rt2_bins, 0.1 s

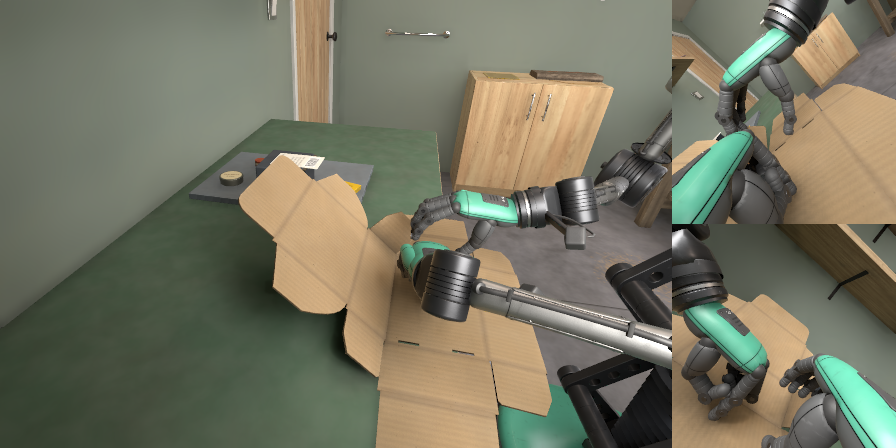R 506 -17 70, 57 -3 -82, 82 -8 57, 60, tips 15 9 124, 21 84 126, 4 84 125, -13 85 122, -27 87 109. L 519 38 15, 7 -35 -94, 7 94 -34, 0, tips 21 -44 80, 19 -39 121, 6 -43 74, -10 -40 66, -22 -39 60. Base. Camera 620 532 425, 9 -85 -51, -99 -11 2

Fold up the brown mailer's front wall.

0 113 131 128 127 128 127 95 128 128 128 128 128 128 128 128 128 128 128 128 128 128 128 128 128 128 128 128 128 255 128 128 128 128 128 128 128 128 128 128 128 128 128 128 128 128 128 128
